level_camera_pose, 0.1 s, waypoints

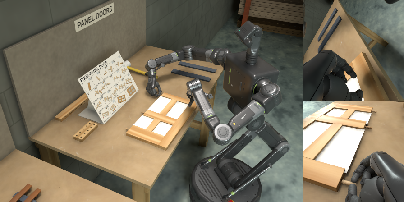R 65 1103 1662, 50 82 -27, -48 0 -88, 0, tips 18 35 106, 19 53 108, 6 43 71, -10 40 63, -21 39 57. L 253 1034 1481, -24 96 12, -44 0 -90, 14, tips 15 -26 124, 15 -68 125, 6 -43 74, -10 -40 66, -22 -39 60. Base. Camera 1100, 1 57 82, 100 -1 0
R516776666550582473452500412000t500500500i500500500m500500500r500500500l500500500 L563758620476596512456500410014t500500500i500500500m500500500r500500500l500500500 B500500500

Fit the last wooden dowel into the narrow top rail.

R515775666550582472452500412001t501504498i501496498m500501496r500501496l500502496 L563758620476596512456501410014i499499500
